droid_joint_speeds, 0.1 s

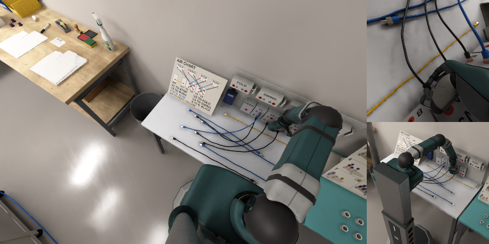R joints 9 81 66 21 -107, 650 -130 900, 24 -62 -75, 1 77 -64, 3, tips 16 34 106, 18 58 107, 6 45 62. Torso joints 915. Base. Camera -6 204 1846, 38 22 -90, 50 -86 0

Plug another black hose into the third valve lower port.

[0.00, 0.07, -0.16, 0.10, 0.00, 1.00, 0.000, 0.000, 0.000, 0.000, 0.000, 0.000, 0.000, 0.000, 0.000, 0.000, 0.000, 0.000, 0.00]
